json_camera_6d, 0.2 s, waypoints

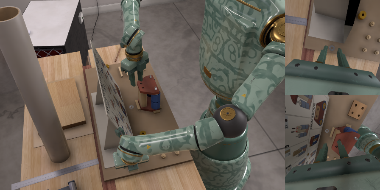R -24 -60 1204, 5 73 68, 69 -52 50, 32. L -44 246 1042, -5 43 90, 97 -19 15, 32. Base. Camera 959, -3 -72 -70
{"right": {"position": [-0.024, -0.060, 1.204], "rotation": [-0.723, -0.444, 0.529, 0.688, -0.522, 0.504], "gripper": 0.032}, "left": {"position": [-0.044, 0.246, 1.042], "rotation": [-0.239, -0.882, 0.406, 0.970, -0.194, 0.149], "gripper": 0.032}, "base": [0.000, 0.000, 0.000]}

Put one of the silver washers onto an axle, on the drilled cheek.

{"right": {"position": [-0.049, -0.059, 1.212], "rotation": [-0.893, -0.253, 0.372, 0.443, -0.638, 0.630], "gripper": 0.032}, "left": {"position": [-0.043, 0.247, 1.042], "rotation": [-0.239, -0.879, 0.413, 0.970, -0.194, 0.149], "gripper": 0.032}, "base": [0.000, 0.000, 0.000]}
